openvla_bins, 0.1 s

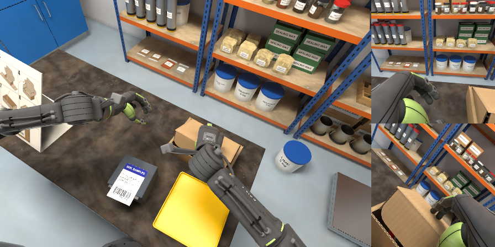R 55 71 690, -2 39 92, 25 -89 38, 74, tips 16 2 125, 24 93 126, 7 89 125, -10 41 62, -21 39 57. L -134 -25 675, 52 50 70, -9 84 -54, 31, tips 16 -24 124, 24 -70 126, 7 -70 125, -10 -40 66, -21 -39 59. Base. Camera 702, 7 -59 -81

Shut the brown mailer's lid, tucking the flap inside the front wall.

128 129 129 128 128 128 150 128 129 128 128 128 128 128 128 128 128 128 128 128 128 128 128 128 128 128 128 128 84 128 128 128 128 128 128 128 128 128 128 128 128 128 128 128 128 128 128
